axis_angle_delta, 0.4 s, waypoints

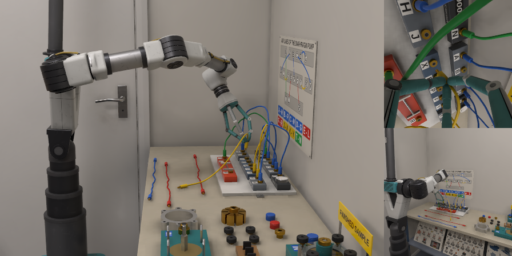R 718 -7 113, 39 -45 -80, 58 -56 59, 3, tips 0 -11 198, 6 2 199, -6 1 199. Base. Camera 351 -1933 583, 8 97 -21, 100 -8 0

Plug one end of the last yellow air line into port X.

position: 0.0 0.0 -0.2; rotation: 0.91 -0.35 0.22 0.9; gripper: 0.0; thumb: 0.0 0.3 -0.1; index: -1.0 -0.4 -0.4; middle: 1.0 -0.3 -0.4
base: 0.0 0.0 0.0
